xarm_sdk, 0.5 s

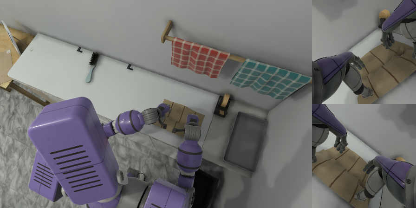R 447 -159 854, -11 4 -99, 99 11 -11, 70, tips 15 4 124, 21 90 125, 4 89 125, -13 90 122. L 449 -18 852, -11 -4 -99, -99 13 11, 71, tips 15 -4 124, 21 -90 125, 4 -90 125, -13 -90 122. Base. Camera 144 -190 1965, 30 21 -93, 39 -92 -8
right.set_servo_cartesian([446.7, -159.3, 853.8, -173.9, -3.1, 96.1])
right.set_gripper_position(621)
right.move_thumb(15.1, 4.3, 124.2)
right.move_index(21.2, 89.6, 125.3)
right.move_middle(4.0, 89.4, 125.3)
right.move_ring(-12.9, 89.7, 122.1)
left.set_servo_cartesian([449.3, -18.2, 852.1, 173.9, -3.4, -97.3])
left.set_gripper_position(628)
left.move_thumb(14.8, -3.9, 124.1)
left.move_index(21.1, -89.8, 125.5)
left.move_middle(4.4, -89.8, 125.2)
left.move_ring(-12.7, -90.4, 121.7)
base.move(0.0, 0.0, 0.0)

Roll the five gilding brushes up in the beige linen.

right.set_servo_cartesian([428.8, -159.1, 855.4, -180.7, -6.6, 91.4])
right.set_gripper_position(625)
right.move_thumb(15.3, 3.4, 124.5)
right.move_index(20.9, 89.5, 125.5)
right.move_middle(4.1, 89.1, 124.8)
right.move_ring(-12.8, 89.9, 122.1)
left.set_servo_cartesian([430.6, -21.8, 853.1, 181.2, -6.6, -92.6])
left.set_gripper_position(624)
left.move_thumb(14.9, -3.5, 123.9)
left.move_index(21.0, -89.9, 125.5)
left.move_middle(4.5, -89.3, 124.9)
left.move_ring(-12.6, -89.8, 121.4)
